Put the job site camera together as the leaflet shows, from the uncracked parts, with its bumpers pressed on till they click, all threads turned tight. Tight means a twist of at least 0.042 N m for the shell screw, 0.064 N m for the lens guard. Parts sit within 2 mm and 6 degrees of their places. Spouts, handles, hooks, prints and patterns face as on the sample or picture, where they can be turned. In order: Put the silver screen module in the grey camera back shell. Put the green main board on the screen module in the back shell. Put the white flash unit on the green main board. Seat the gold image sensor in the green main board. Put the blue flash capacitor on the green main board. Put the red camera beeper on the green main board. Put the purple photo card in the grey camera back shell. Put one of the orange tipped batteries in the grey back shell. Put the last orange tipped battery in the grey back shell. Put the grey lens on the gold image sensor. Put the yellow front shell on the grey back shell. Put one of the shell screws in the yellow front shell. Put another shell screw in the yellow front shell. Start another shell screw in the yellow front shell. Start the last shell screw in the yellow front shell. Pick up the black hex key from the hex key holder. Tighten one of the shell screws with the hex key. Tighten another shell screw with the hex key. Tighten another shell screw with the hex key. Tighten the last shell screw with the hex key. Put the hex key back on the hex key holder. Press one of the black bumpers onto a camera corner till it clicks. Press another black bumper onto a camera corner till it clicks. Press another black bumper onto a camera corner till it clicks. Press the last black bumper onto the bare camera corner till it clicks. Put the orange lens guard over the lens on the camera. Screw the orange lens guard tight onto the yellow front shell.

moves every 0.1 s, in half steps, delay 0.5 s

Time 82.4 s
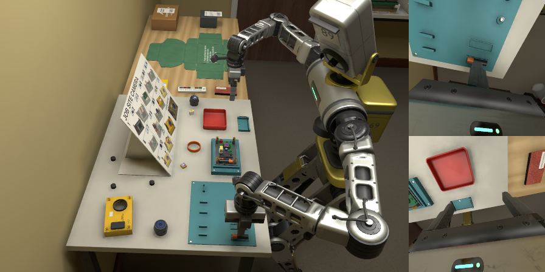C542 R537711552499600500501500600110e585659606 L538732394500600500600500499012e597668354

L500510500
L500518500
L500522500
L500522500
L500514500
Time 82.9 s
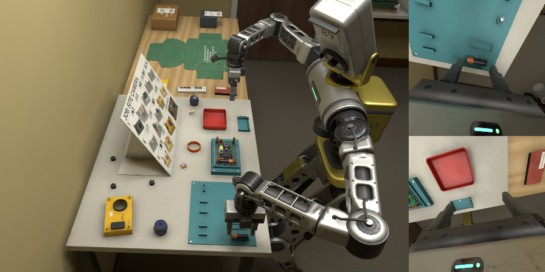C542 R537711552499600500501500600110e585659606 L538732394500600500600500499060e597668354

hold
hold
hold
L500500500500500500460
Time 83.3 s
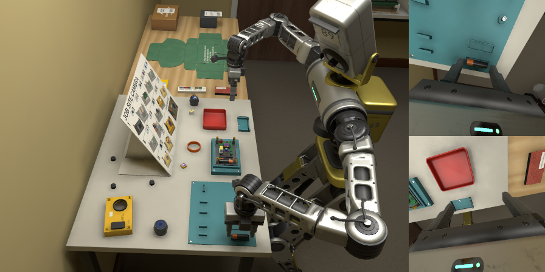C542 R537711552499600500501500600110e585659606 L538736394500600500600500499060e597669354

L500500500500500500460
L500500500500500500460
L500500500500500500490
L500494500500500500490
L500482500500500500490
L499462507
